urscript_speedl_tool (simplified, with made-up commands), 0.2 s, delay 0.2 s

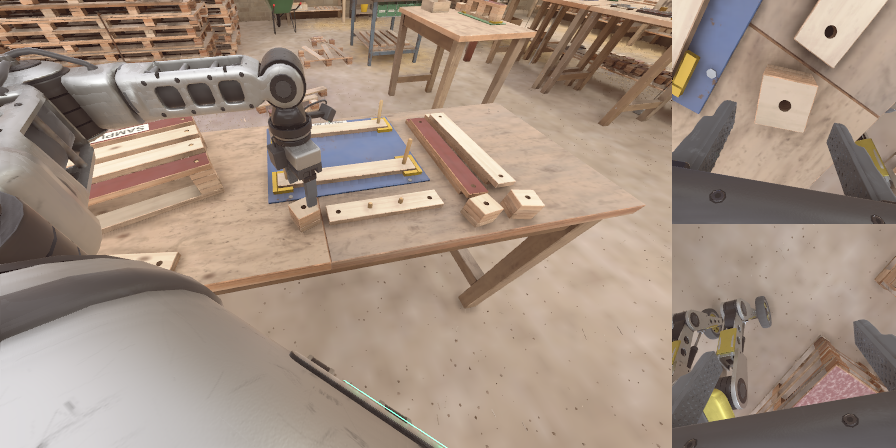R 445 121 -65, 0 100 0, 88 0 -48, 110. L -73 329 357, 1 100 1, 55 0 -84, 76. Base. Head 29 52. Camera 433, 0 78 62, 100 0 0

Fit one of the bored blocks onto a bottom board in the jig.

right: speedl(in_tool([0.000, 0.000, 0.000, 0.00, 0.00, 0.00]), a=5)
right: rq_move(0)
left: speedl(in_tool([-0.001, 0.000, 0.005, 0.00, 0.00, 0.00]), a=5)
left: rq_move(78)
set_base([0.000, 0.000, 0.00])
set_head([0.00, 0.00])
